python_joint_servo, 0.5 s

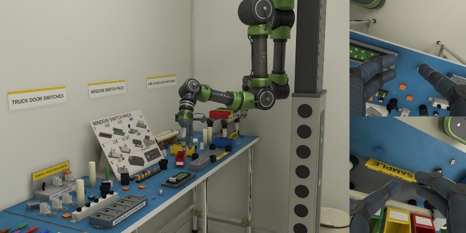R joints 48 -5 107 -3 -63 -163, 371 -517 160, 10 10 -99, -48 87 4, 19, tips 0 -19 146, 12 18 146, -12 18 147. L joints 48 -11 115 -32 -80 -127, 272 518 184, 0 0 -100, -22 98 0, 29, tips 0 24 145, 12 -23 146, -12 -23 146. Torso joints 777. Base. Camera -398 1866 545, 46 -87 -16, -88 -47 -1
right.servo_j([0.830, -0.095, 1.867, -0.047, -1.100, -2.847])
right.gripper.move(0.019)
right.move_thumb(0.000, -0.019, 0.146)
right.move_index(0.012, 0.018, 0.146)
right.move_middle(-0.012, 0.018, 0.147)
left.servo_j([0.844, -0.185, 2.015, -0.557, -1.404, -2.217])
left.gripper.move(0.029)
left.move_thumb(0.000, 0.024, 0.145)
left.move_index(0.012, -0.023, 0.146)
left.move_middle(-0.012, -0.023, 0.146)
torso.move(0.777)
base.move(0.000, 0.000, 0.000)

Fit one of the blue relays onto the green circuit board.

right.servo_j([0.827, -0.098, 1.871, -0.050, -1.101, -2.844])
right.move_index(0.012, 0.018, 0.147)
left.servo_j([0.847, -0.182, 2.011, -0.554, -1.403, -2.220])
base.move(0.000, -0.040, -0.002)
